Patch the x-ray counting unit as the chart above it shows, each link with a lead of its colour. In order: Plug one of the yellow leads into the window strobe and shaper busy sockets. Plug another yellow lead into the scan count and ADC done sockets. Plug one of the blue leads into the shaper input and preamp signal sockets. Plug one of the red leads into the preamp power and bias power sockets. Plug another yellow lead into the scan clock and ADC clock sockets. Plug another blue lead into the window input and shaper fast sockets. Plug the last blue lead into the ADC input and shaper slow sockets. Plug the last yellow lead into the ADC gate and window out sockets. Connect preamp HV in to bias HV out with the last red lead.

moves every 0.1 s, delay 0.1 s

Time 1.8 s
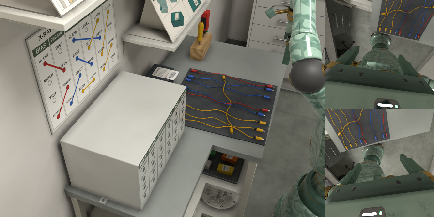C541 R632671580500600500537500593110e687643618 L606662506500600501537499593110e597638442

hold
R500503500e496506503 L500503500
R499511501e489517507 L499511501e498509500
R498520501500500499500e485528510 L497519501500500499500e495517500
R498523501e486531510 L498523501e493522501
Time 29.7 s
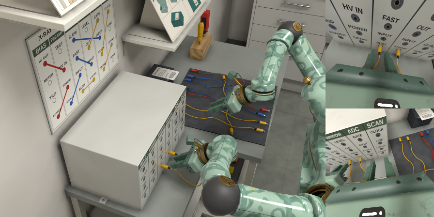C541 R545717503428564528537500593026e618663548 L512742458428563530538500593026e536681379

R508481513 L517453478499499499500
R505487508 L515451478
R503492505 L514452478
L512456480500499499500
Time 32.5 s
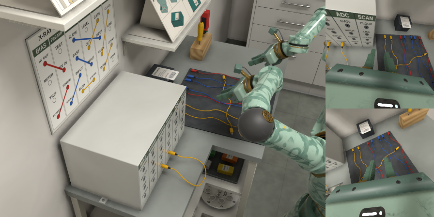C541 R594710570436564543555500583026e681663595 L555710512436564543556500583026e563664423

hold
hold
R500500501500496500500 L502501500500496499500
R501500503500492500500 L504502500499491498500
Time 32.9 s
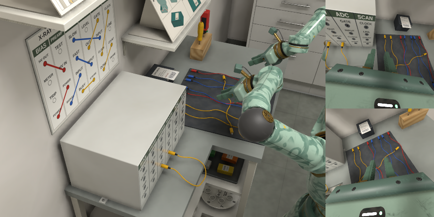C541 R593710570435564541554500584026e681663596 L555710512436564542554499584026e563663424

R502500505500488500500 L507505501498484496500
R502500505500486500500 L508507501497478495500
R502501504500487500500 L509509499497472493500
R502501504500490500500 L510511498498468491500
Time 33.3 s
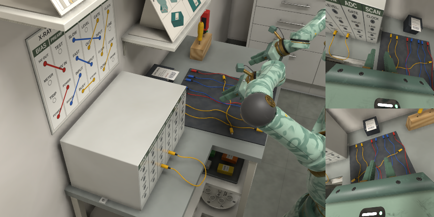C541 R594710572429564529538500592026e689670601 L558713512432571520527500596026e567658437

R501500502500494501500 L511512497499466491500
L510512496500467491500
R500499499500500500500 L510511496501468491500
L511512496503467491500
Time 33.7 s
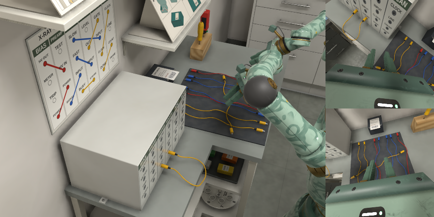C541 R594710573427564525533500594026e691672602 L561717511439579491485500599026e570657449

L512512497504467491500
L512512498504467492500
L513511499504467493500
L514511500504466496500
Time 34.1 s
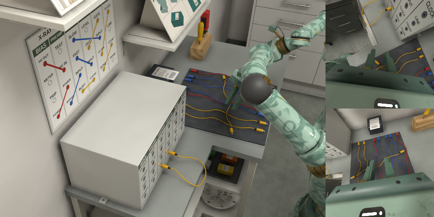C541 R594710572428564526534500594026e691672602 L567723510462587468436500577026e569662459

L516512502503466498500e494518515
L517512504502466499500e494520516
L518512506501466500500
L519512508500466500500
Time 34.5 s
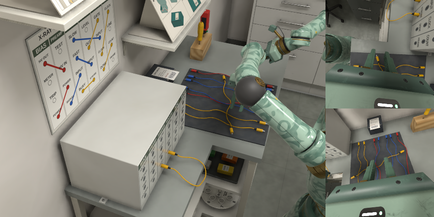C541 R594710572428564526534500594026e691672602 L573728512482588457407500537026e567670466

L521512510500466500500
L522511511499466500500
L522511511496467500500
L522510513494469499500
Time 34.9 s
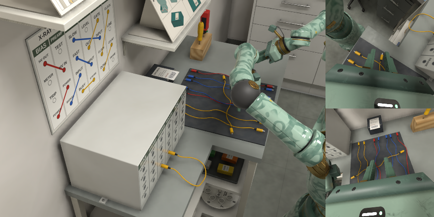C541 R594710572428564526534500594026e691672602 L581732516503588452400500495026e566676471

L523510514490469497500
L523510515487469495500
L522510516486470493500
L523511517487470491500
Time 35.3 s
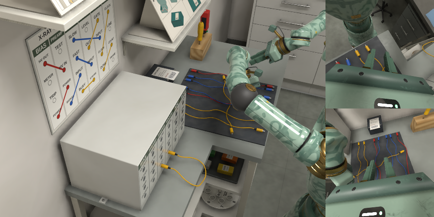C541 R594710573428564526534500594026e691672602 L591737523535576445415500447026e569689482

L524515517490470491500e495539505
L525521517493470493500
L524526516497472495500
L523527514499475497500
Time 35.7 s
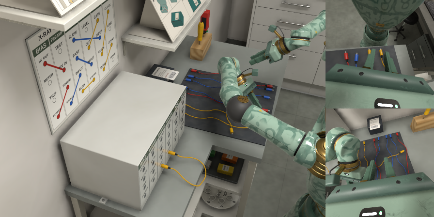C541 R594710572428564526534500594026e691672602 L600743530561565455441499420026e567702483

L517522510500480499500
L511514507501487500500
L505506503502494500500
L502502501501498500500
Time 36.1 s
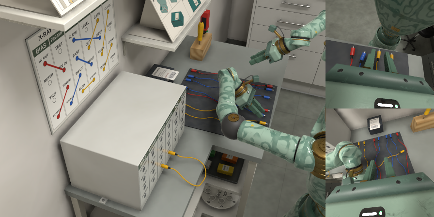C541 R594710572428564526533500594026e691672602 L606751534571564471462500407026e563719478

hold
hold
hold
L502502498
L503506497
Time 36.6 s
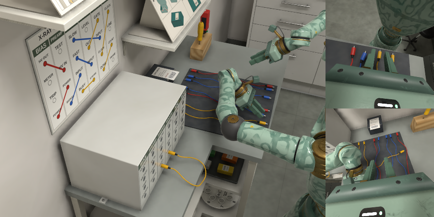C541 R594710572428564526534500594026e691672602 L606752534571564471463500407026e563719478

L505513495500499500500
L507517495
L506518496
L503515497
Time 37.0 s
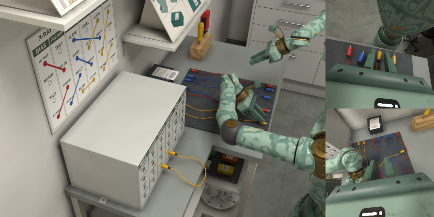C541 R594710572428564526533500594026e691672602 L608758532571564472463500407026e563724476

L501511498
L500507499
hold
L501501500
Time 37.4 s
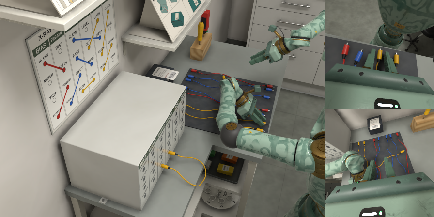C541 R594710572428564526534500594026e691672602 L608761532572564472463500407026e563726476

hold
L500501500500500500474
hold
hold
hold
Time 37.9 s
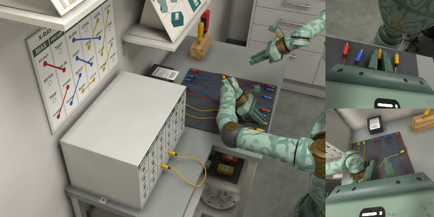C541 R594710572428564526534500594026e691672602 L608761532572564472463500407012e563726476

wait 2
L501497499500500501500
L500493499501500502500
L498488498502501505500
L496486497504503510500
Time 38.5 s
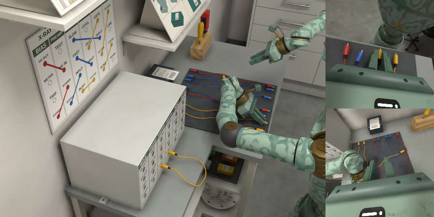C541 R594710573428564526533500594026e691672602 L608760532570566473463500407012e563725475

L494487494508506518500
L491491492511508524500
L488494491513509527500
R499500499 L487494491515509528500
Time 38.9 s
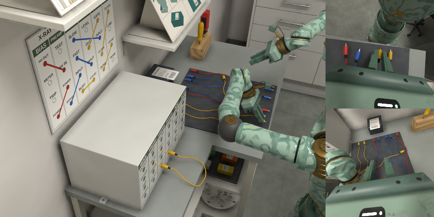C541 R594710572428564526533500594026e691672602 L605755529543588478454500411012e559713473

R494503499 L487495491517509528500
R487506498 L487495492517510528500e494478489
R475512497 L488495492516509526500
R463517496 L489496493515508522500
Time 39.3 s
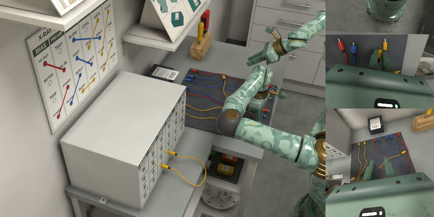C541 R590712572428564526533500594026e688672602 L600754526507600495444500417012e557705469

R454521494 L492497495512506516500
R449523493 L495498497508504510500
R447524494
R448524494
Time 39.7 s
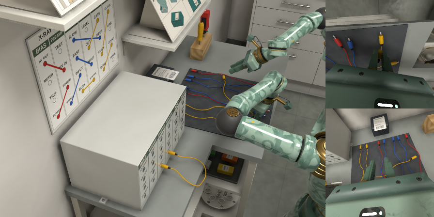C541 R568722570428565526534500594026e665675598 L597753524487598511438500422012e556700465

R447524494
R447524493
R448524493
R449525494 L500499499
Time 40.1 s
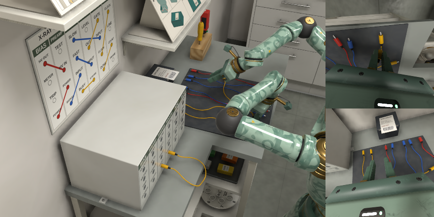C541 R546733567428565526534499594026e646683589 L597753524487599511438500422012e556700465

R454526495
R458528495
R465528495
R472527496
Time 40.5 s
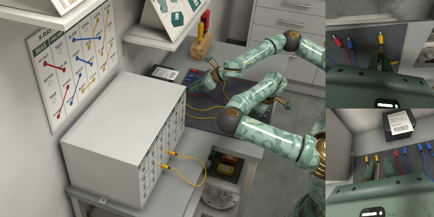C541 R530743566428565526534499594026e635691582 L597753524487599511438500422012e556699465

R481521498
R489513499
R495505499
hold
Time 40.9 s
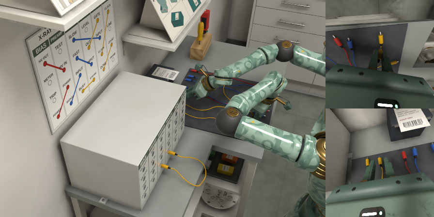C541 R523751565428564526533499594026e628699575 L597753524487599511438500422012e556700465

R500499500499500500500
hold
hold
hold
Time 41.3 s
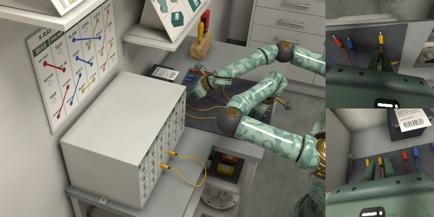C541 R522751565428564525533500594026e628700575 L597753524487599511438500422012e556700465

R498503500
R495508501
R491514502500499500500
R488518503
R490519502
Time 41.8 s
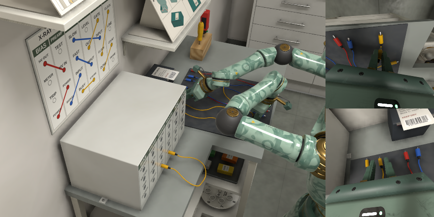C541 R520755565428565525533500594026e627703573 L597753524487599511438500422012e556700465

R494517501
R497512500
R500508500
R500503501
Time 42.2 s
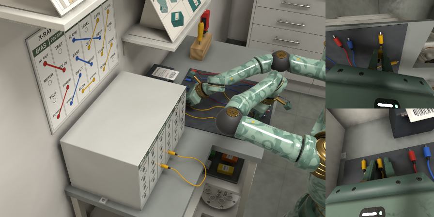C541 R517762566428565525533500595026e624709569 L597753524487599511438500422012e556700465

hold
hold
hold
R501501499500500500474
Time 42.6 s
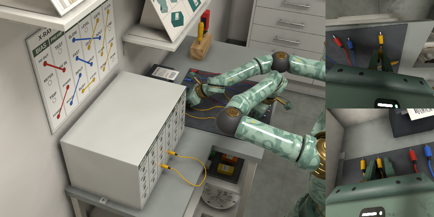C541 R517763566428564525533500595026e624709569 L597753524487599511438500422012e556700465

hold
hold
hold
hold
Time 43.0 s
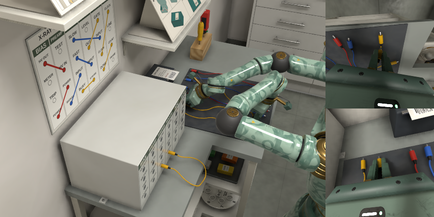C541 R517763566427564525532500595012e624709570 L597753524487599511438500422012e556700465

hold
R502495500
R503488499
R505476498 L499498498500503500500
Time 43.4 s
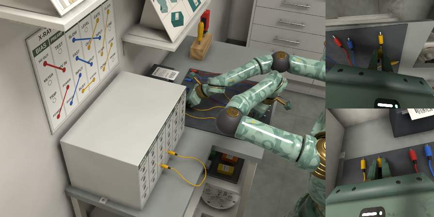C541 R517762566428564525533500595012e625708570 L597753524487599511438500422012e556700465

R508466497 L497496495499508499500
R509456496 L492492489496515496500
R510451497 L488489483494521495500
R511451496 L484486476492526494500
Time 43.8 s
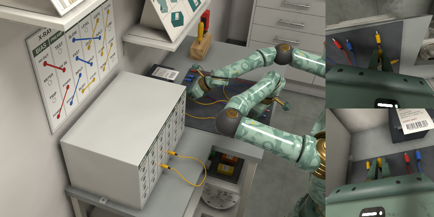C541 R520747565427564525533500595012e628696574 L594751521492599509426500432012e553698459

R513453495 L482484470491530494500
R516461494 L481484466490531495500
R520468494500502500500 L480484464489533496500
R524479493500503500500 L480484465488533498500
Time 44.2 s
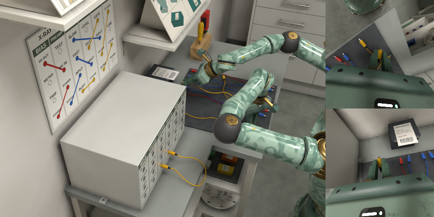C541 R526729563427564525533500594012e633685576 L587745508501600498405500469012e551691445

R526486493500504500500 L480483466488532499500
R527490493500504499500 L480483469488532501500
R528490492500504499500 L480483472488532502500
R528491492500504499500 L481483476488533504500
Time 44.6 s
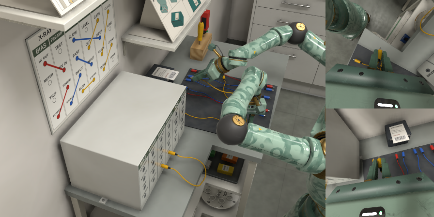C541 R536724560429564529538500593012e639677579 L579738495497598483401500516012e553680438

R528491493500504500500 L481483481488532505500
R528491493500504500500 L481482487489532506500
R528491492500504500500 L482483492490532507500
R528491492500504499500 L483483497491533508500
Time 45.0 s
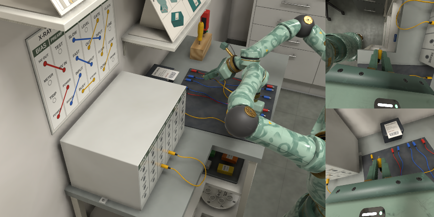C541 R548720557430564533543500590012e644671581 L571732488480594473419500559012e559669436

R528491492500504499500 L484483502492533509500
R528492492500504499500 L484483508493532510500
R529492492500504500500 L485483513494532510500
R529491492500504500500e512489501 L485483517496533511500
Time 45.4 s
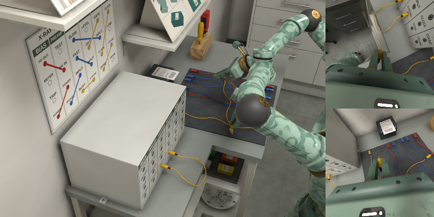C541 R558717554432564536547500588012e648666581 L565726489460588477450500586012e563662436

R528491492500504500500 L486483519497532511500
R527491492500504499500 L486483520499532511500
R527491492500504499500 L487483521500532511500
R525492493500504500500 L487484520501533511500
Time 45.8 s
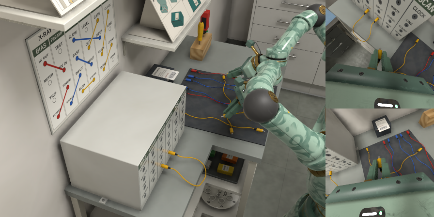C541 R570713551434564539552500586012e654661581 L558719497440580497494500600012e567657433

R522493494500503500500 L488484519502532511500
R515495495 L489485514503529509500
R510497497500501499500 L490487510504525508500
R505499499 L492491505504518505500
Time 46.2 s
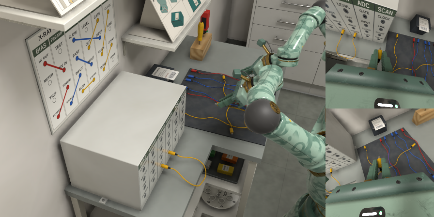C541 R578710549436564542555500584012e658657580 L553713504434569528539501592012e566659423

R502499499500501500500 L495495502502511503500
L498497500501505502500
hold
hold
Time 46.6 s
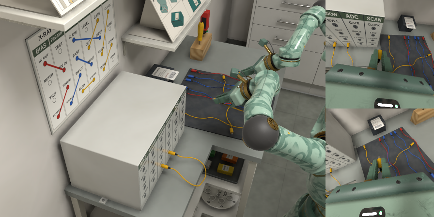C541 R579710548436564543556500583012e658656579 L551710506436564542555500583012e564664415

hold
B501503505
B504511519
B508522537
B511530551
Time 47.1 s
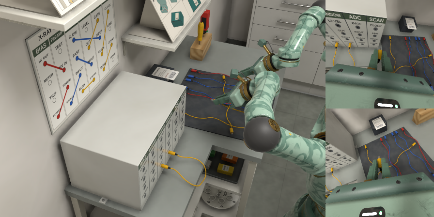C541 R575710543435564540553501585012e648656575 L548710500434564540552501585012e563664406

B511534557
B510531553
B508523539
L503498502 B505511519
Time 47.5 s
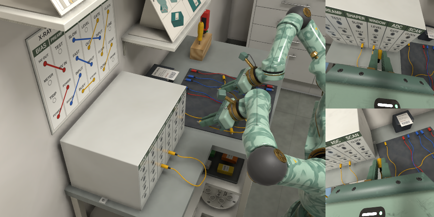C541 R553710516430564530540500592012e623656560 L533710468429564530539500592012e563664381

hold
hold
hold
hold
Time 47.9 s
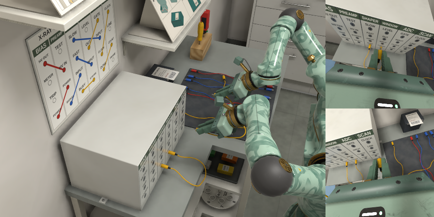C541 R551710514429564529538500593012e621656560 L532710466429564528537500593012e563664379

hold
hold
hold
hold
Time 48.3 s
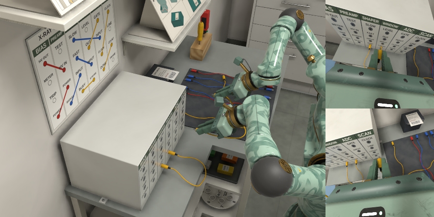C541 R551710513429564529538500593012e621656560 L532710466429564528537500593012e563664379

hold
R499504499 L499500497
R496511497 L496500494
R492521493 L493500490
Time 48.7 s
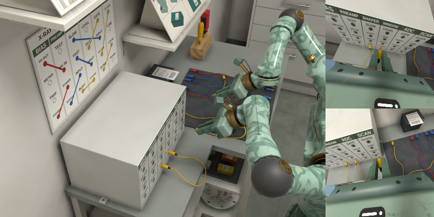C541 R550712513429564529538500593012e620657559 L531710464429564528537500593012e563665378

R488529490 L492500488e499512486
R486537489 L493500489e498513487
R484541489 L495500492e498511490
R482539491 L497500496
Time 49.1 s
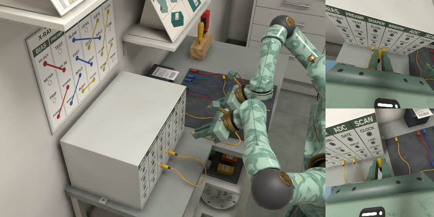C541 R545724509429565529538500593012e613661555 L528710460429564529537500593012e563668374

R481534495
R480527500 L501499500
R480522505 L502499500500501500500
R481516507 L501499500
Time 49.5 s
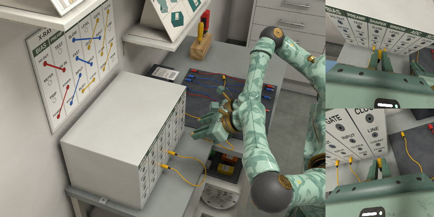C541 R537738508429565529538500593012e604670551 L527710460429564528537500593012e563670373

R484512506
R489508505
R493505504
hold
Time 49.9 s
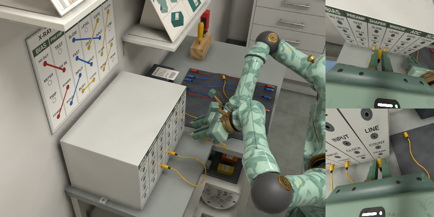C541 R531743510429565529538500593012e601676551 L527710460429564529538500593012e563670372

hold
hold
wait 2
R498499501
R496499502
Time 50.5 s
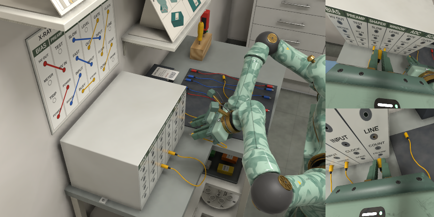C541 R530744511429564529538500593012e601676551 L527710460429564529538500593012e563670372

R493498503501500501500
R490498505
R490498505
R490499505500500501500
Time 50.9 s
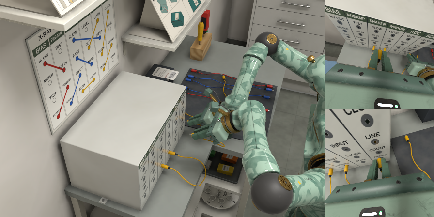C541 R526743512429564529538500593012e600677551 L527710460429564529538500593012e563670372

R491499504
R492499503
R492499503
R491500503
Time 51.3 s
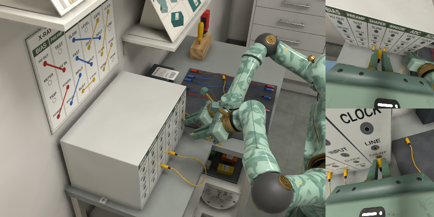C541 R523743514429564529538500593012e600678551 L528710460429564529538500593012e563670372

R491500503
R492500503
R493500502
hold
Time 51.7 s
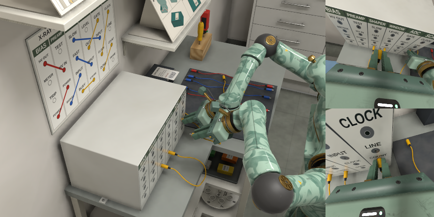C541 R522743514429564529538500593012e600679551 L528710460429564529538500593012e563670372

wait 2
R499499500
R501499499
R502499499
hold
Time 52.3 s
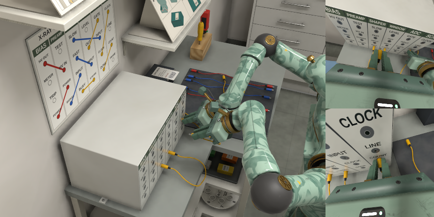C541 R522743514428563529538500593012e600678552 L527710460429564529538500593012e563670372

hold
R502499498500500500514
hold
R501498499
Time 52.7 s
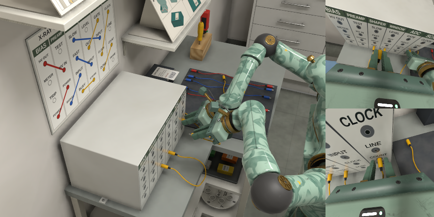C541 R522743514428563529538500593026e600678551 L527710460429564529538500593012e563670372

hold
hold
R504497499
R507494497 L501500501
